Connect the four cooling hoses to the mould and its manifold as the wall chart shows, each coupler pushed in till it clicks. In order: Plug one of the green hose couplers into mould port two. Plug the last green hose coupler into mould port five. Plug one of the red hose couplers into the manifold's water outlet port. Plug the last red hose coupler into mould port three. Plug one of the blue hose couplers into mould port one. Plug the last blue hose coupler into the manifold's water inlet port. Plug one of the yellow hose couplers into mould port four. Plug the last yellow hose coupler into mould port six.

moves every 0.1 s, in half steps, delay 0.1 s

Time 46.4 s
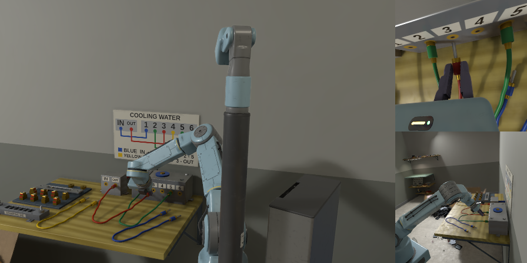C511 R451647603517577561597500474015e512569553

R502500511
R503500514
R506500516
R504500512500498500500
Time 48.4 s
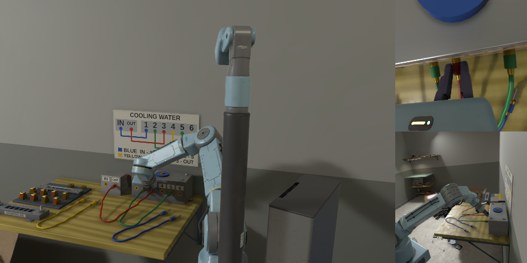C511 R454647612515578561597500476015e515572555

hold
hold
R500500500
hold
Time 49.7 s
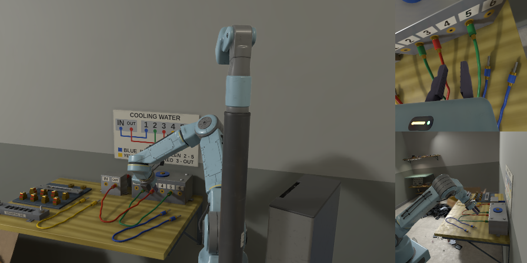C511 R459638589528577557590500456026e515559548

R534524405501530498500
R521534435499520497500
R511528469498510499500
R504514491
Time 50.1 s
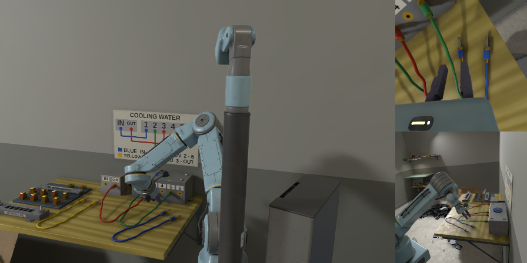C511 R465643571539576552580500440026e512557545

R501504498500502500500
hold
hold
hold
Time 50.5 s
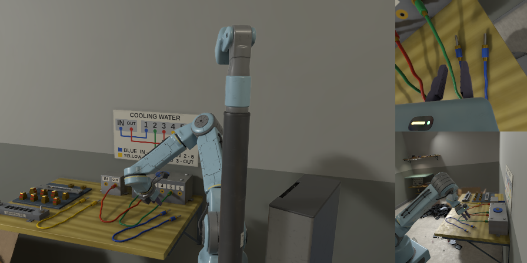C511 R466644570539576551579500439026e512557546

R500502500
hold
R500500500
hold
R502500501
R512502500
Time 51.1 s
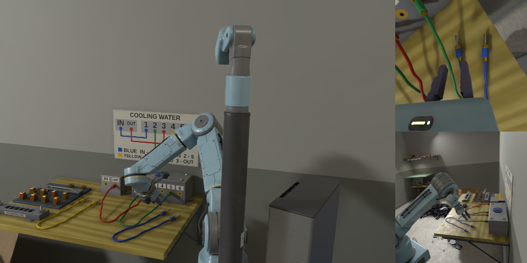C511 R466645570539576551579500439026e512558546

R521508502
R523526508
R520542518
R519542522
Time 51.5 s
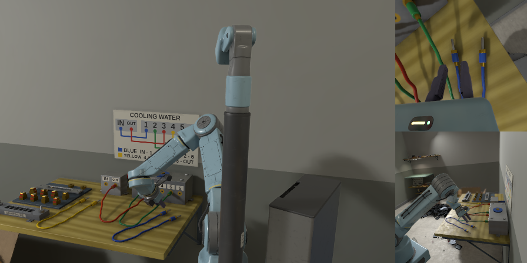C511 R470648572539576551579500439026e514559547

R518532524
R507518519
R498508513
R493504507
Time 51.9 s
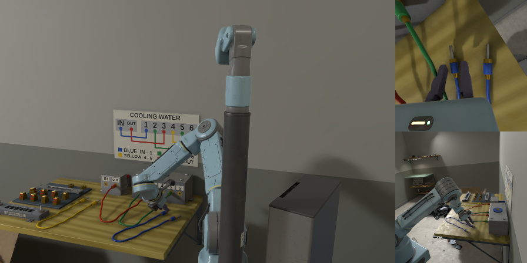C511 R472654576539576551579500439026e516563550

R495506504
R496512502
R497518501
R500516500
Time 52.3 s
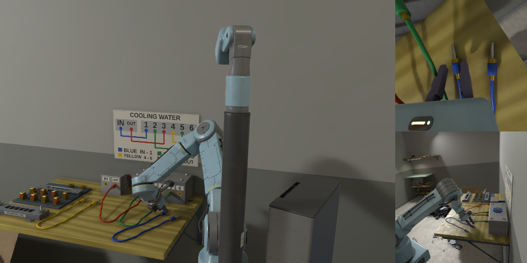C511 R471656577539576551579500439026e515565551

R500510500e503512507
hold
R500502500
hold
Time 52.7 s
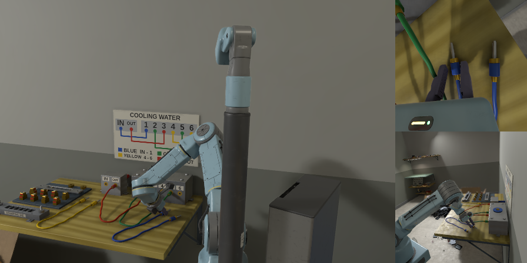C511 R471658577539576551579500439026e514567552

hold
R500500500500500500474
hold
hold
hold
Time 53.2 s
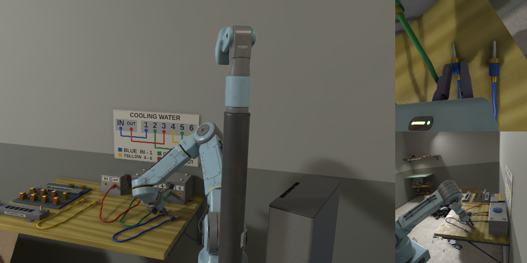C511 R471658577539576551579500439016e514567552

hold
hold
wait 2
R500486500
R501470498
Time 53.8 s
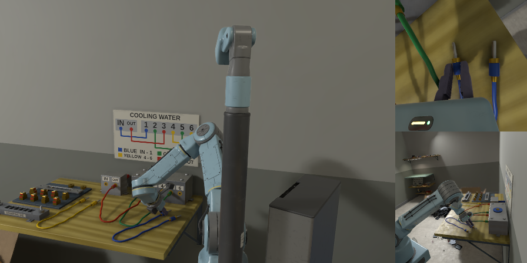C511 R471658577539576551579500439015e514567552

R509456494
R513446492
R499436497500496500500
R481432511500490500500
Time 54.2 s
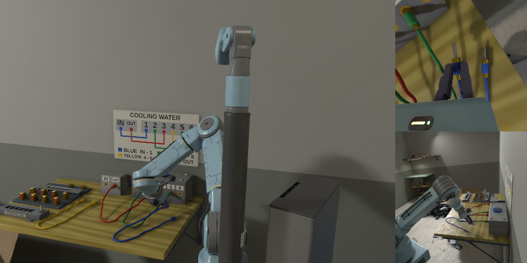C511 R473648576539576551580500439015e517560548

R447448530500486500500
R417470546500482500500
R398488557500478500500
R395496560500474500500
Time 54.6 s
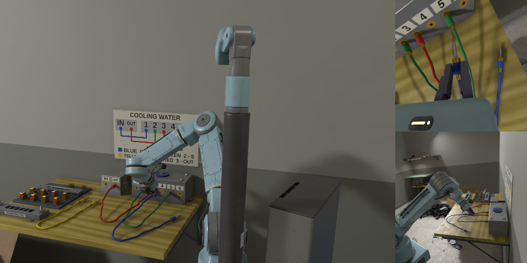C511 R459638583533577555586500449015e514556545

R393502561500474500500e437548519
R393506561502474501500e437554519
R405518557502478501500
R424528550502482501500
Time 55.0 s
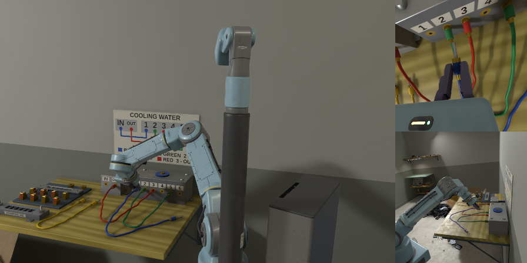C511 R436639597522577560594500466015e500565548

R457540543500488500500
R487544534500492500500
R503528521
R504510512
